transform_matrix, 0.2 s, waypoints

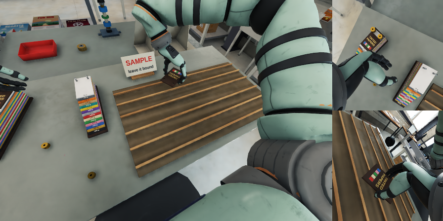R 473 -237 121, 0 -1 -100, -84 -54 0, 53, tips 15 6 105, 18 71 105, 3 71 106. L 571 211 148, -10 -72 -69, -25 -65 72, 30, tips 13 -18 104, 20 -60 106, 5 -61 105. Base. Head -26 46. Camera 175 -35 427, 46 -30 -84, -42 -90 9
right matrix: 0.541 -0.841 0.000 0.473 -0.841 -0.541 -0.008 -0.237 0.006 0.004 -1.000 0.121; gripper: 0.053; thumb: 0.015 0.006 0.105; index: 0.018 0.071 0.105; middle: 0.003 0.071 0.106
left matrix: 0.963 -0.252 -0.101 0.571 -0.246 -0.651 -0.718 0.211 0.115 0.716 -0.689 0.148; gripper: 0.030; thumb: 0.013 -0.018 0.104; index: 0.020 -0.060 0.106; middle: 0.005 -0.061 0.105
base: 0.000 0.000 0.000
head: -0.449 0.801

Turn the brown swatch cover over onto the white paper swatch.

right matrix: 0.305 -0.952 -0.003 0.469 -0.952 -0.305 -0.008 -0.196 0.006 0.005 -1.000 0.120; gripper: 0.039; thumb: 0.015 0.022 0.104; index: 0.018 0.061 0.104; middle: 0.003 0.065 0.105
left matrix: 0.963 -0.251 -0.102 0.571 -0.246 -0.651 -0.718 0.211 0.115 0.716 -0.688 0.148; thumb: 0.013 -0.017 0.105; index: 0.020 -0.061 0.106
